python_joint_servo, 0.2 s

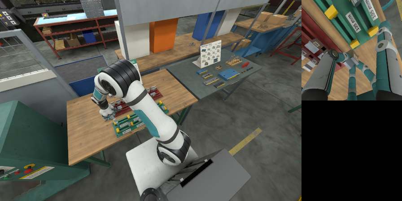R joints -27 37 104 0 39 -62, 534 244 123, 0 0 -100, 1 100 0, 20, tips 0 -19 146, 97 -32 142, 9 15 145, -9 15 145, -89 -29 145. Torso joints 806. Camera 9 153 877, 54 -30 -79, -49 -87 0
arm.servo_j([-0.473, 0.643, 1.812, 0.000, 0.680, -1.088])
arm.gripper.move(0.020)
arm.move_thumb(0.000, -0.019, 0.146)
arm.move_index(0.097, -0.032, 0.142)
arm.move_middle(0.009, 0.015, 0.145)
arm.move_ring(-0.009, 0.015, 0.145)
arm.move_little(-0.089, -0.029, 0.145)
torso.move(0.806)

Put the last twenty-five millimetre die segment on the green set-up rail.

arm.servo_j([-0.464, 0.549, 1.984, 0.001, 0.609, -1.098])
arm.gripper.move(0.005)
arm.move_thumb(0.000, 0.010, 0.124)
arm.move_index(0.100, -0.033, 0.140)
arm.move_middle(0.003, -0.010, 0.129)
arm.move_ring(-0.003, -0.011, 0.129)
arm.move_little(-0.090, -0.029, 0.145)
